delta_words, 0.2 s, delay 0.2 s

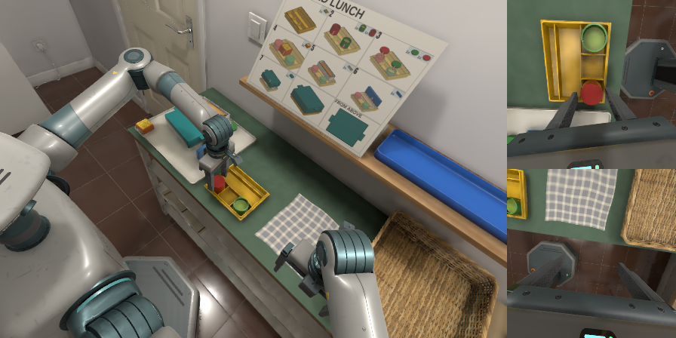R 186 636 129, 0 100 0, 72 0 -69, 128. L -45 769 510, 0 100 1, -54 0 -84, 67. Base. Camera 825, 9 80 60, 99 -11 0

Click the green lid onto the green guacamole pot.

R right 0 tipaway 0 L right 3 up 39 away 27 tipright 1 B500500500
